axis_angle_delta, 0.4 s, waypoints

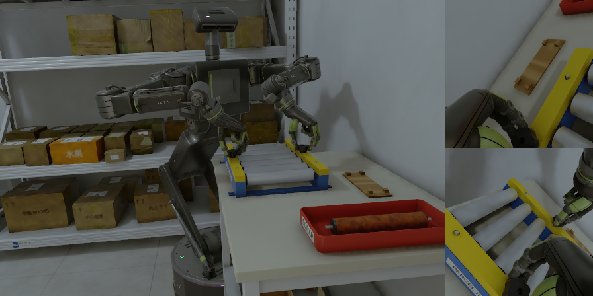R 410 -220 82, 0 0 -100, 30 95 0, 25, tips 4 25 123, 24 64 125, 8 66 124, -10 42 57, -22 42 51. L 538 -20 85, 1 0 -100, -87 -49 -1, 24, tips 26 -25 124, 23 -67 126, 4 -63 124, -10 -42 56, -22 -41 51. Base. Camera 1216 -860 380, -77 57 -27, 61 79 -5

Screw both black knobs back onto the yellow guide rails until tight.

right position: 0.2 0.0 0.2; rotation: 0.00 -0.03 -1.00 16.2; gripper: 1.0; thumb: 2.2 3.5 -1.4; index: -0.2 -1.4 -0.5; middle: -0.2 -1.6 -0.6; ring: 0.0 0.1 -0.1; little: 0.0 0.0 0.0
left position: 0.1 -0.2 0.2; rotation: 0.00 0.02 -1.00 16.0; gripper: 1.0; thumb: -1.6 -3.4 -1.4; index: -0.2 2.0 -0.7; middle: 0.1 1.2 -0.6; ring: 0.0 -0.2 -0.1; little: 0.0 0.0 0.0
base: 0.0 0.0 0.0
